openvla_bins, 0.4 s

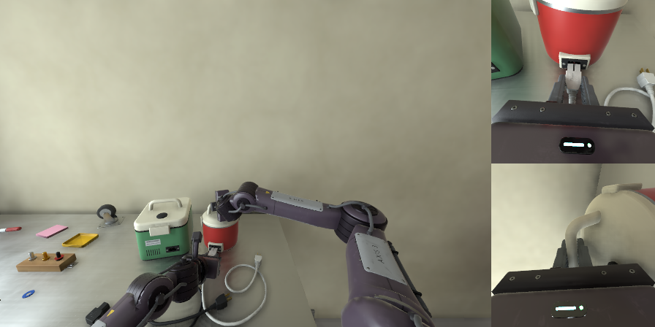R -116 173 709, -32 16 93, 12 98 -13, 14. L -124 336 589, 12 28 95, 99 4 -14, 26. Camera 512, 0 -97 -24

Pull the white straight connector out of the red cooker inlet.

127 128 128 128 128 128 0 128 131 126 126 128 128 0
